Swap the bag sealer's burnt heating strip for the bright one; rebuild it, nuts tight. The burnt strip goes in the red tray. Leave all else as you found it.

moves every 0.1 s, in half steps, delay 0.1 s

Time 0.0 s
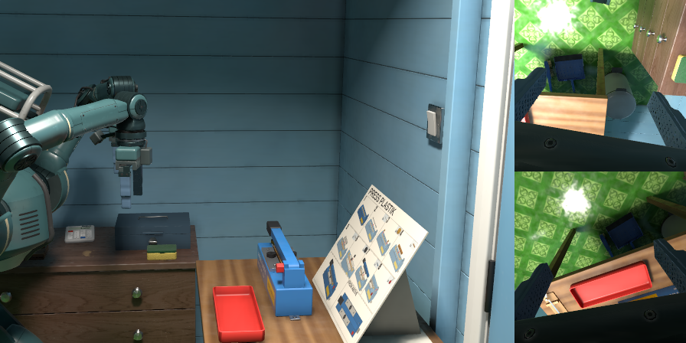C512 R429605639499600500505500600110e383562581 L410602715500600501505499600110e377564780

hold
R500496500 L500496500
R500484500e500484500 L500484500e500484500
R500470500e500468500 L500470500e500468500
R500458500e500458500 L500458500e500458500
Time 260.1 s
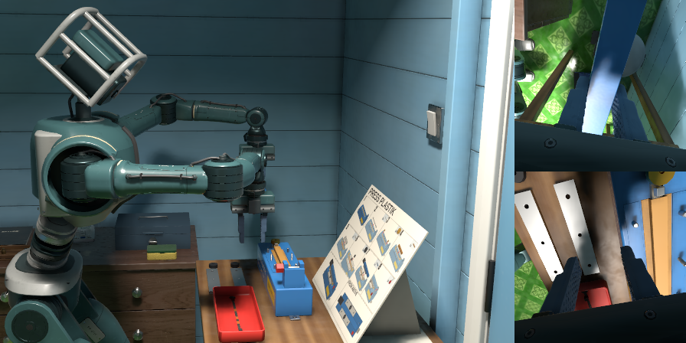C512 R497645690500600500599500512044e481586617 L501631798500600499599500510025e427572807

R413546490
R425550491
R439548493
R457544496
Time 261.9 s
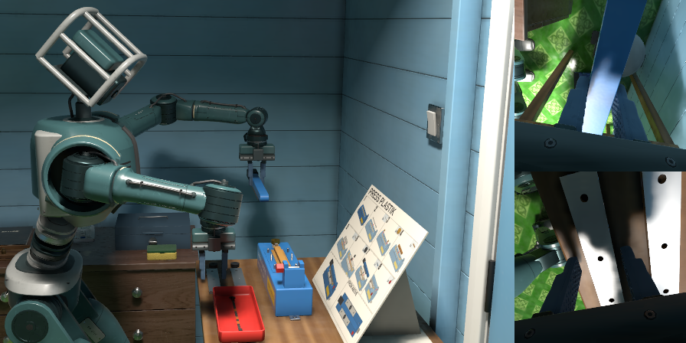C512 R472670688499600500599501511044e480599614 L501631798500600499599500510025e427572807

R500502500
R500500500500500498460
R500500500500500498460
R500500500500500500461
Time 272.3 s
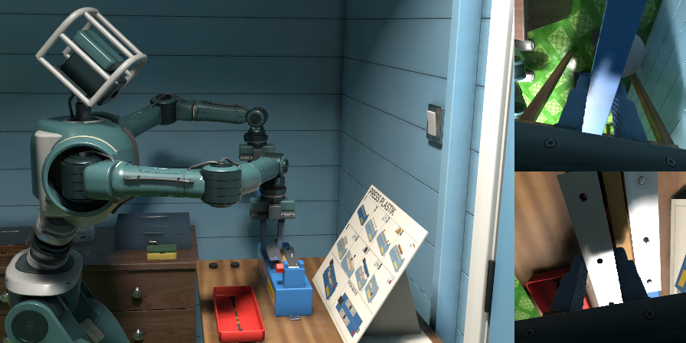C512 R510647681499600500599501512031e481587612 L501631798500600500599500510025e427572807

hold
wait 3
R498500500
R498502500
R500506500
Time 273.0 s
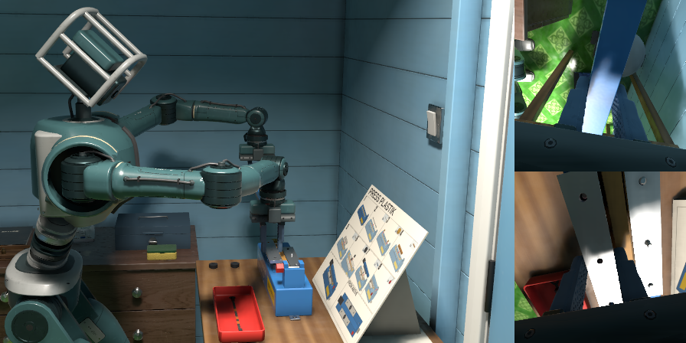C512 R510648681499600500599501512031e481588612 L501631798500600499599500510025e427572807

R500508500e500496498
R500508500
R500506500
R500508500
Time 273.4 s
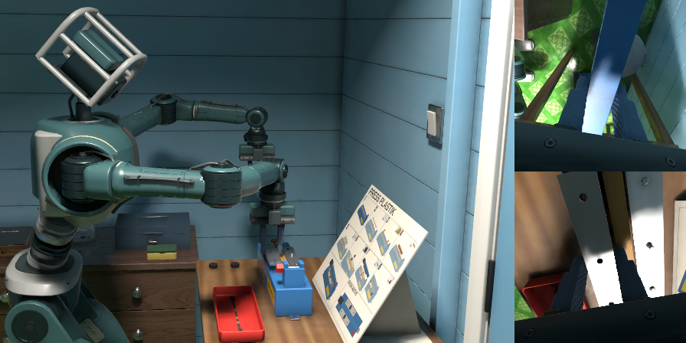C512 R510650681499600500599501512031e481588612 L501631798500600500599500510025e427572807

R500508500
R500506500
R500506500
R500506500
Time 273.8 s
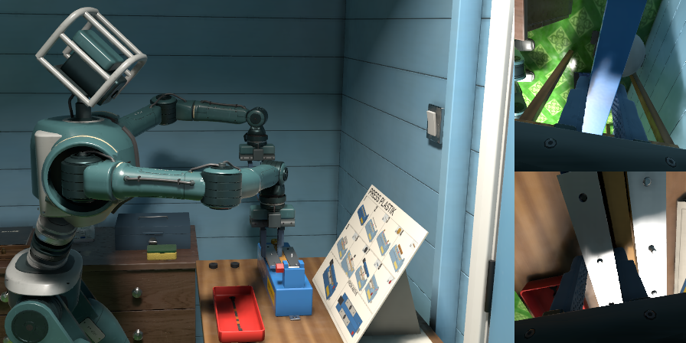C512 R510652681499600500599501512031e481589612 L501631798500600499599500510025e427572807

R500506500
hold
R500500500
hold
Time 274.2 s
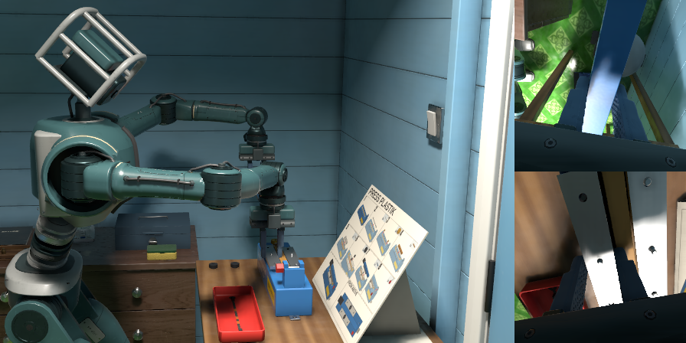C512 R510652681500600500599500512031e481589612 L501631798500600500599500510025e427572807

hold
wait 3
R500500500500500500510
R498500500500500500507
hold
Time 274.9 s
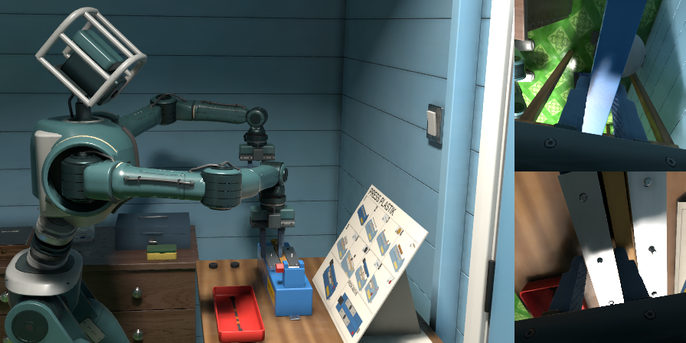C512 R510652681499600500599501512037e481589612 L501631798500600499599500510025e427572807

R500488498
R498474500
R480468518
R453472538
